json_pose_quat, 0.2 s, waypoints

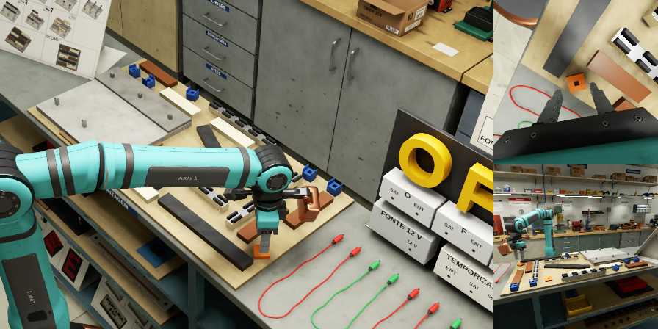R 528 -190 926, 0 0 -100, 59 81 0, 52. Camera -250 -962 2119, 51 55 -66, 77 -64 5
{"arm": {"position": [0.528, -0.190, 0.926], "rotation": [0.000, 0.310, 0.951, 0.000], "gripper": 0.052}}

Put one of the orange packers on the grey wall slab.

{"arm": {"position": [0.528, -0.188, 0.901], "rotation": [0.000, 0.305, 0.952, 0.000]}}
